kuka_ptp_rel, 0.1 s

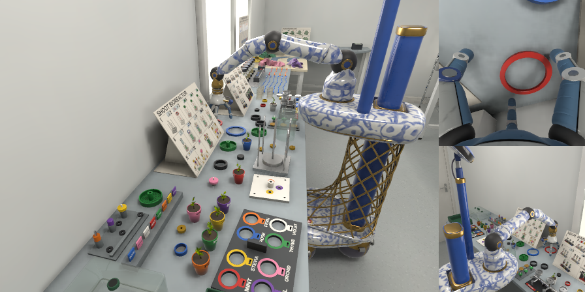R joints -20 68 -14 60 17 54 -44, 649 138 28, 0 1 -100, 67 74 1, 138, tips 0 -77 147, 66 38 147, -67 38 147. Torso joints 592. Base. Camera 11 1358 602, 41 -78 -48, -89 -45 -2

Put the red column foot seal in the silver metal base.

PTP_REL {A1 -0.74, A2 0.71, A3 -1.46, A4 -0.30, A5 1.82, A6 -0.02, A7 -0.81}
GRIP(138.1)
